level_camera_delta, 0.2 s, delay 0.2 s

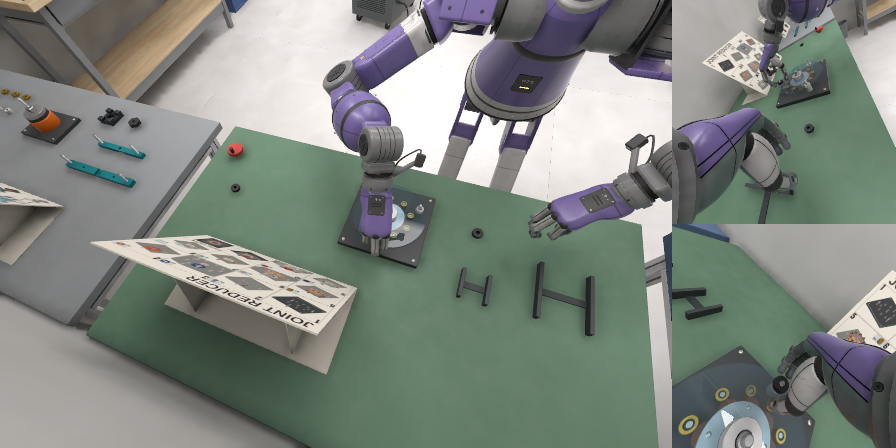R 51 639 309, -1 100 1, -12 1 -99, 36, tips 15 21 125, 24 72 125, 6 72 125, -10 40 66. L 400 594 297, 0 100 0, 99 0 15, 35, tips 15 -22 124, 24 -72 125, 6 -71 125, -10 -40 66. Base. Camera 696, -7 88 48, 100 8 0

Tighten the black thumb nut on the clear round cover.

R499500499500449499491t501510498i500497500m500496499r500500499 L500500500500500500501t500500500r500500500 B500500500
